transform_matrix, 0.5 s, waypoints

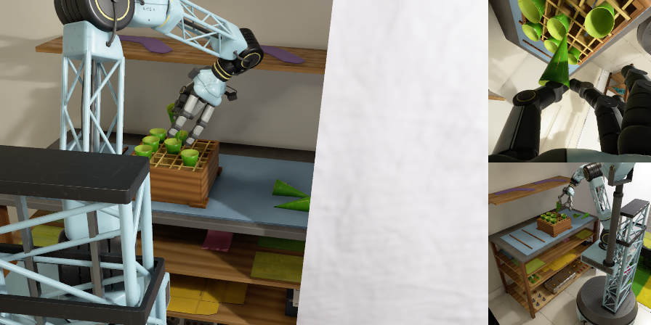R 613 -48 288, 10 67 -73, -88 -28 -37, 0, tips 0 -12 175, 30 95 176, 0 7 178, -30 95 176. Base. Camera -720 -345 781, 90 7 -43, 9 -99 4
matrix: 0.458 -0.884 0.096 0.613 -0.683 -0.281 0.675 -0.048 -0.569 -0.374 -0.732 0.288; gripper: 0.000; thumb: 0.000 -0.012 0.175; index: 0.030 0.095 0.176; middle: 0.000 0.007 0.178; ring: -0.030 0.095 0.176
base: 0.000 0.000 0.000

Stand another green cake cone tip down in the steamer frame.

matrix: 0.106 -0.988 0.111 0.601 -0.751 -0.007 0.660 -0.008 -0.652 -0.153 -0.743 0.259; thumb: 0.000 -0.001 0.170; index: 0.030 0.094 0.176; middle: 0.000 -0.012 0.168; ring: -0.030 0.095 0.177
